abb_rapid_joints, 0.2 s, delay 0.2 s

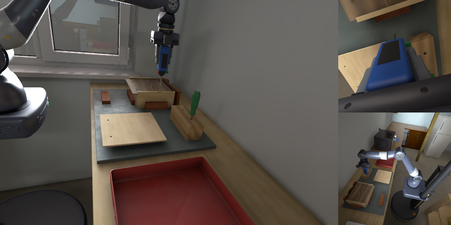R joints -8 47 47 0 84 97, 643 81 278, 3 1 -100, 100 2 3, 42. Torso joints 591. Base. Camera 357 -726 454, 36 82 -44, 93 -34 14
MoveAbsJ [-7.8,47.3,46.6,0.1,84.3,96.9], vmax, fine, tool0;
g_MoveTo 41.9;
Set_torso [590.8];
Set_base [0.0,0.0,0.0];

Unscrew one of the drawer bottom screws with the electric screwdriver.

MoveAbsJ [-16.4,41.3,57.2,0.2,80.9,105.6], vmax, fine, tool0;
g_MoveTo 31.7;
Set_base [0.0,-0.1,0.0];
